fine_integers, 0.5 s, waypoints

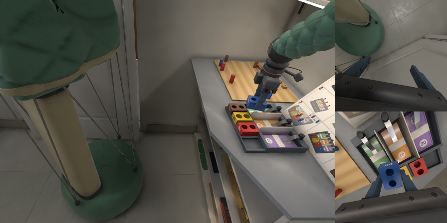R 407 -643 886, 1 0 -100, -90 -44 -1, 49. L 13 352 656, 0 0 -100, 0 100 0, 110. Base. Camera -295 -707 1306, 61 44 -65, 63 -77 7
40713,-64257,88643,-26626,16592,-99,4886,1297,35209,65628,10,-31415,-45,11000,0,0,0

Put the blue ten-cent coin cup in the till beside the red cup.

26327,-70552,87338,-28775,12613,-53,3910,1273,35203,65622,9,-31419,-45,11000,0,-6,-6
